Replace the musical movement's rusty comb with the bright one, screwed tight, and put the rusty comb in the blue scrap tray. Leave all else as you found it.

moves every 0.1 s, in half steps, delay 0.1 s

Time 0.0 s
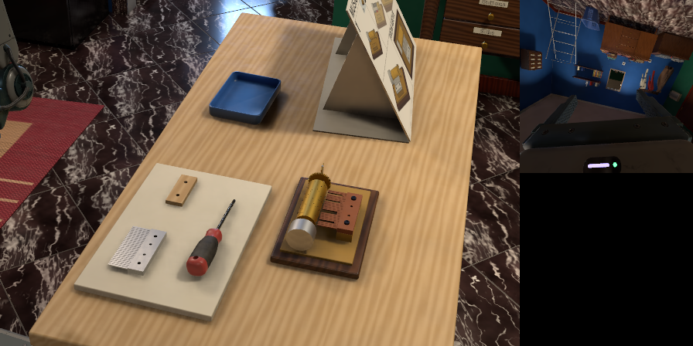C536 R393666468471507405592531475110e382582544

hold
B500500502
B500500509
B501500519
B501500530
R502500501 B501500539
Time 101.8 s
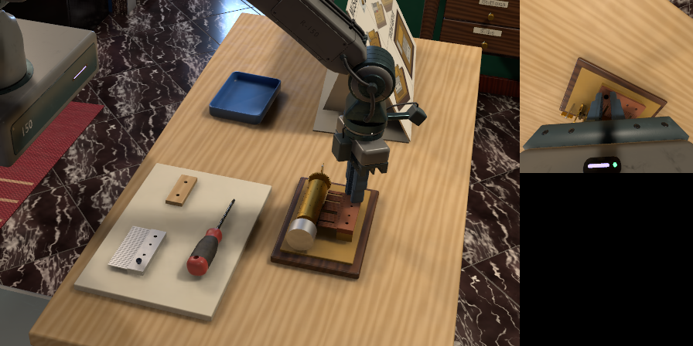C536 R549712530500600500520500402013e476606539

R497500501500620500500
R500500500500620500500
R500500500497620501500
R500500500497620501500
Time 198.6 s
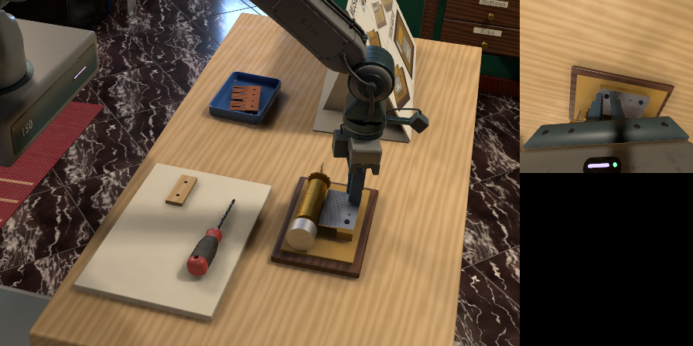C536 R549713530500600500516500401013e476606539

R500500500500382500500
R500500500500382500500
R500500500502384501500
R499500502502384501500
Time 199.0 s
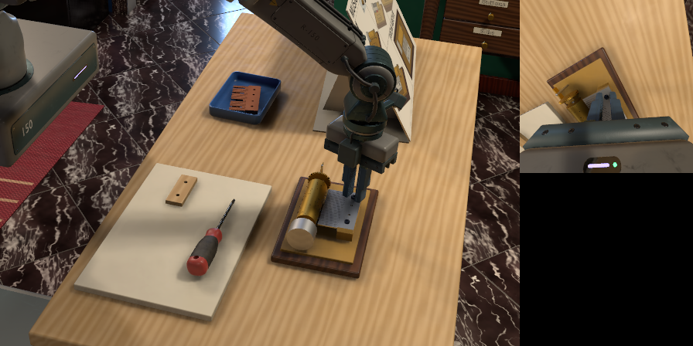C536 R549713530500600500586500448013e475607532

R500500500503382499500
R500500500501382498500
R500500500501382498500
R500500500500382500500
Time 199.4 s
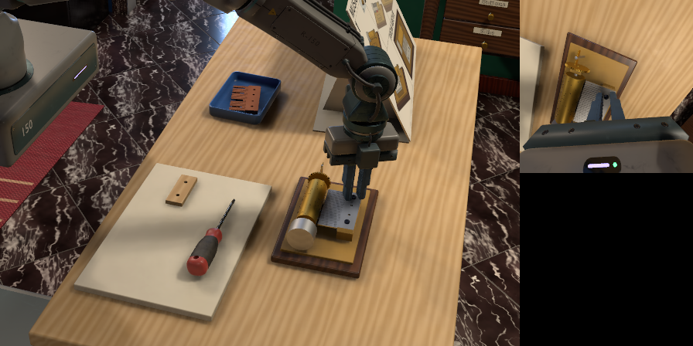C536 R549713530500600500595500532013e473610526

R500500500502392501500
R500500500502432501500
R500500500500474500500
R500500500
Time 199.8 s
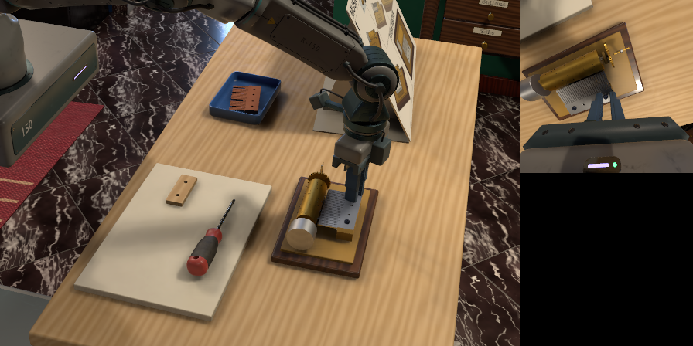C536 R549713530500600500549500587013e472613522

hold
R500500500500502500494
hold
hold
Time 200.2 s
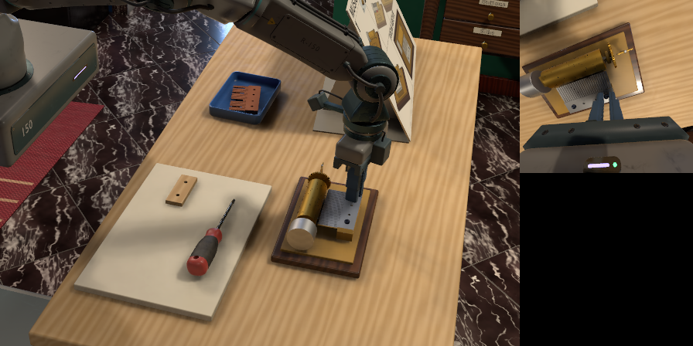C536 R549713530500600500548500588008e472613522

hold
R500500500500508500497e498502496
R500500500500548500500e500496504
R500500500500592500500
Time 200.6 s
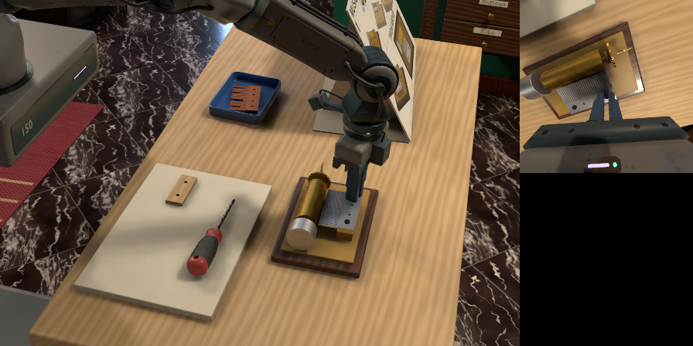C536 R549713530500600500553500585007e472613521

R499500502498614499500
R499500502498618499500
R499500502500616500500
R499500502500616500500
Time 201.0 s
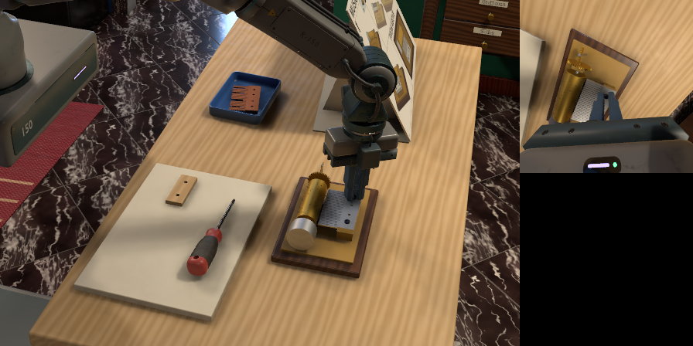C536 R549713530500600500598500518007e473610526

R500500500499618502500
R500500500499618502500
R500500500500618500500
R500500500498618499500
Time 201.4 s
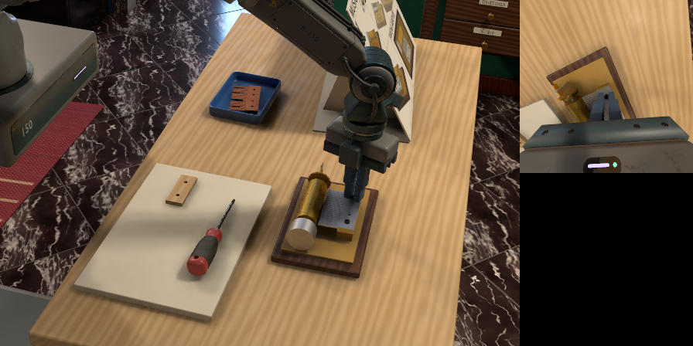C536 R549713530500600500577500436007e475607532

R500500500497618501500
R499500502499616502500
R499500502500616500500
R500500500498618499500
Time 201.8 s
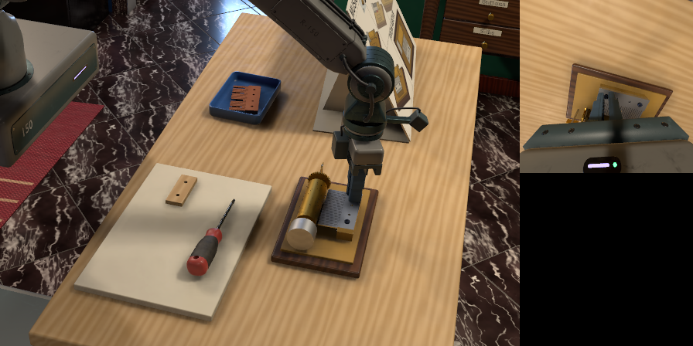C536 R549713530500600500501500400007e476606539

R500500500498618499500
R500500500500616500500e506500525
R500500500500616500500
R500500500499618502500
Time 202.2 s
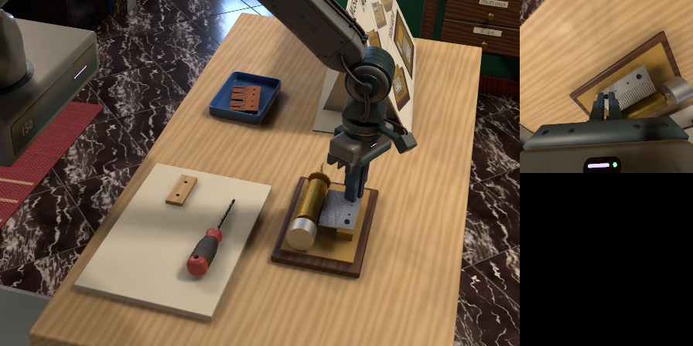C536 R549713530500600501424501435007e478605546

R500500500497618501500
R500500500498618499500
R500500500498618499500
R500500500500616500500
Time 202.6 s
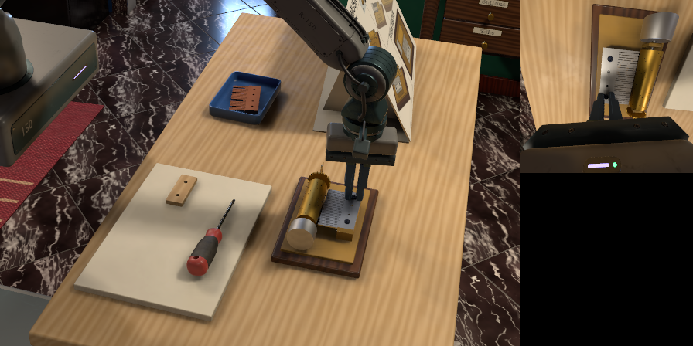C536 R549713531500600500401500517007e479606553

R500500500498616499500
R500500500497618501500
R500500500499618502500
R500500500498618499500
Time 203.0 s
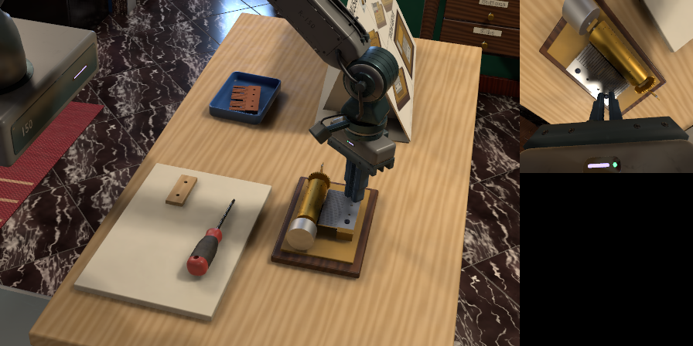C536 R549713531500600500449500586008e480609559

R499500502498618499500
R499500502498610499500
R499500502500568500500
R499500502500526500500
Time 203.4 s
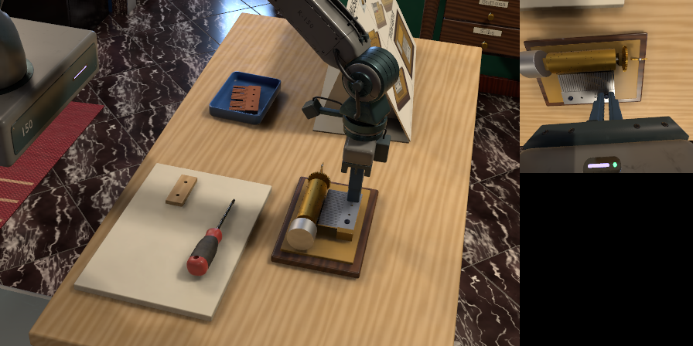C536 R549713530500600500527500596008e481611565

hold
hold
R500500500500498500507
hold
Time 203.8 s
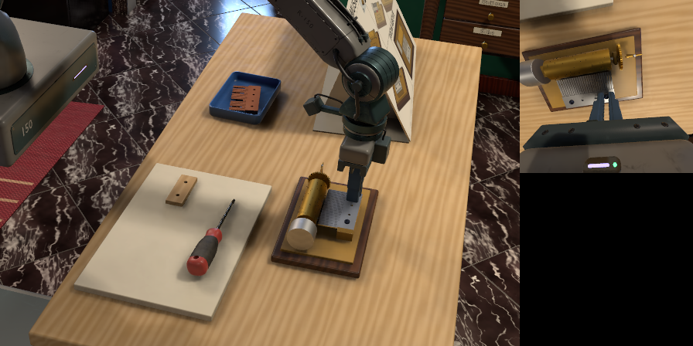C536 R549713531500600500532500595008e481612566

hold
hold
R498496499
R500482500
R498466499500500500503
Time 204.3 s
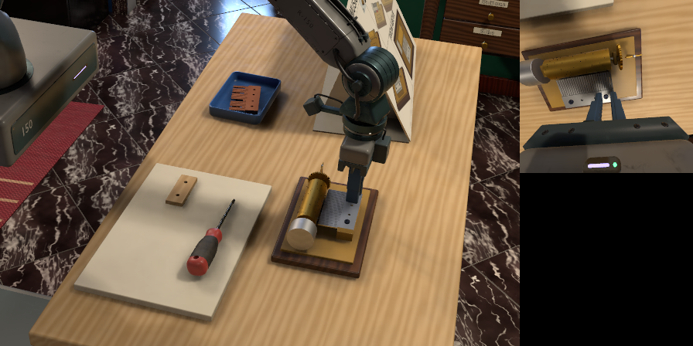C536 R549713531500600500531500595015e481611566

R488462493506492499500
R473466483511480497506
R448476466521462492500
R424486451530446486507
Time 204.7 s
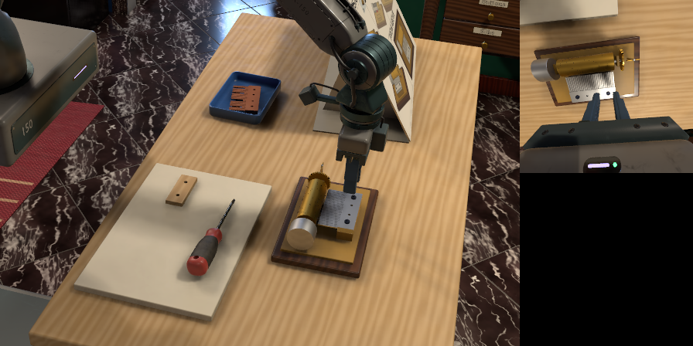C536 R546706529501600504525496597024e479604564

R413488444534440479500
R413488444535438474507
R413486446532438471500
R413486446533440466506
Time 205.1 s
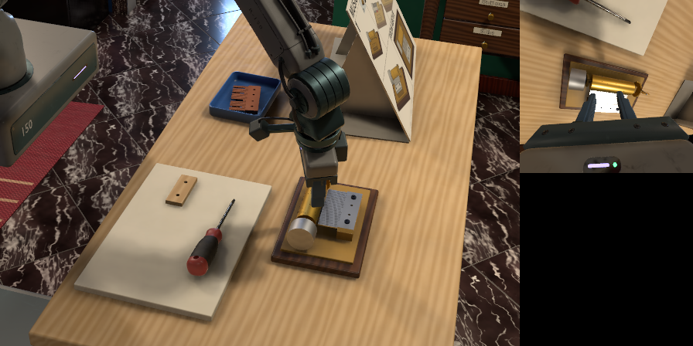C536 R529703518508596528481474595038e470591541

R411486445530442462500
R411486443528444459507
R413484444528446454500
R411484443528448451507
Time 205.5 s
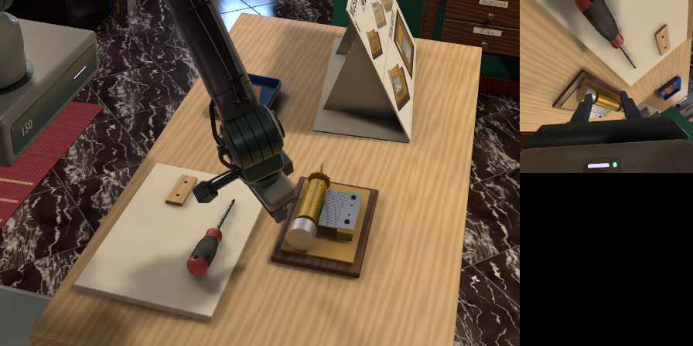C536 R511700506516584552436468570051e456588517

R412486441525452447500
R416490446525456447500
R434514462520468456500
R459542479512480470500
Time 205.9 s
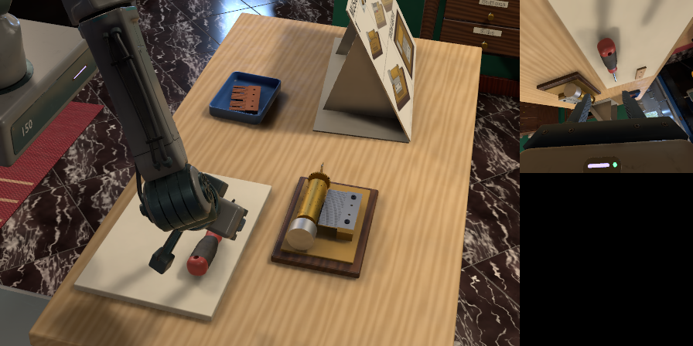C536 R492697494521565573408489537058e441594496

R482556496507488485500
R495552504502496497503
R500532507500500500500
hold
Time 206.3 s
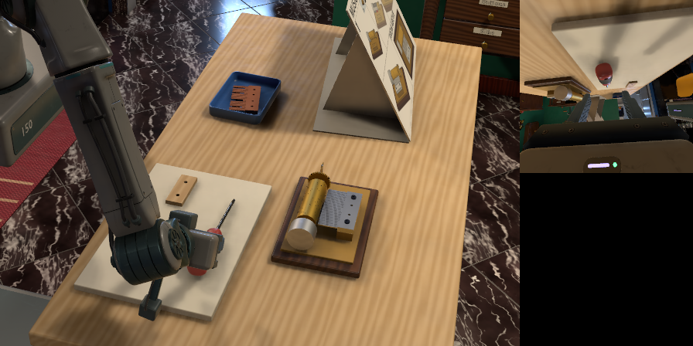C536 R486707491522557579404500527061e438605487

hold
hold
hold
hold
R504514512
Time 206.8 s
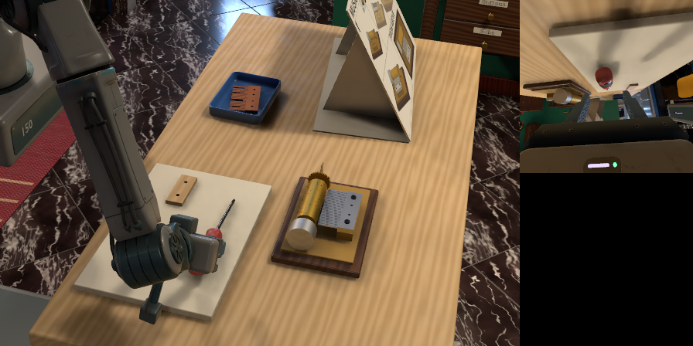C536 R487708492522557579404500527061e439606487

R508530526
R508538529500498500500
R506536520
R503532514
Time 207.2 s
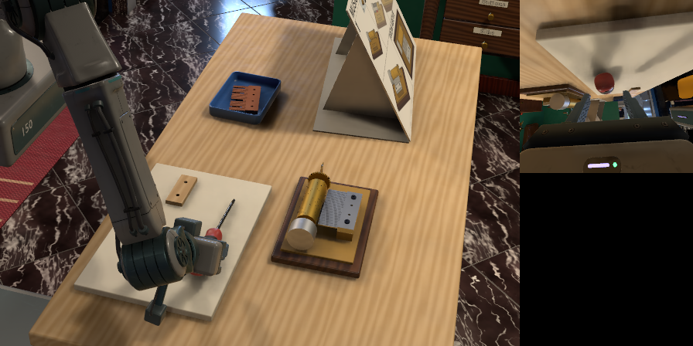C536 R488713496522557579404500527061e441609488

R502524508
R501514503
hold
R500500500
